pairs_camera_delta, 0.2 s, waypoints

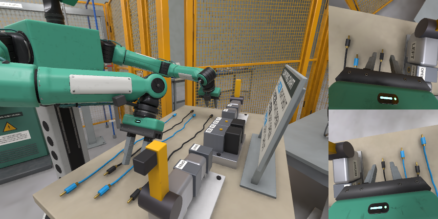R -80 139 414, -21 97 -16, -86 -11 50, 40. L 279 -27 931, 32 67 66, 83 14 -54, 40. Camera 352, -5 -95 -30

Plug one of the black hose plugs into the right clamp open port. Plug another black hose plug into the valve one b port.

R: position x=+2 y=+23 z=+4 rotation rx=-0.3 ry=+1.6 rz=+1.0 | L: position x=+0 y=+8 z=+3 rotation rx=+0.3 ry=-0.2 rz=-0.4
